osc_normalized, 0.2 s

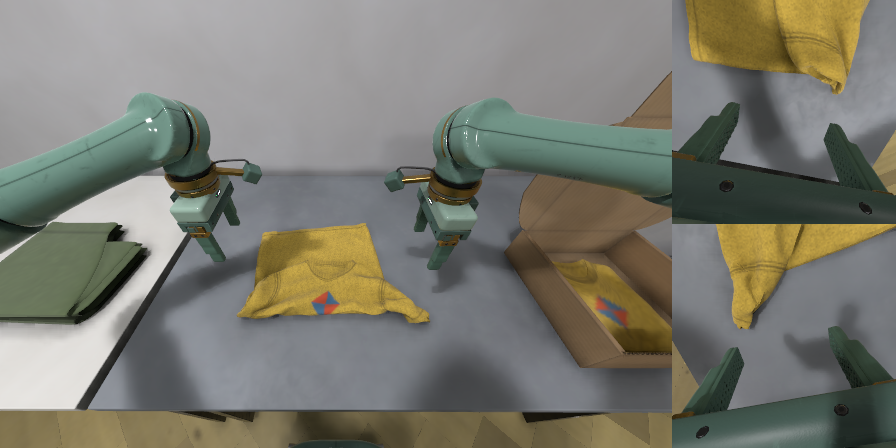R 458 -175 164, 0 -1 -100, 100 1 0, 82. L 475 216 165, 0 0 -100, -100 -1 0, 82. Base. Head 0 45. Camera 181 0 495, 71 0 -71, 0 -100 0

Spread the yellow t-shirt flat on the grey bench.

[0.020, 0.069, -0.077, 0.000, 0.000, -0.083, -0.35, 0.018, -0.078, -0.078, 0.000, 0.001, 0.035, -0.37, 0.000, 0.000, 0.000, 0.000, 0.000]
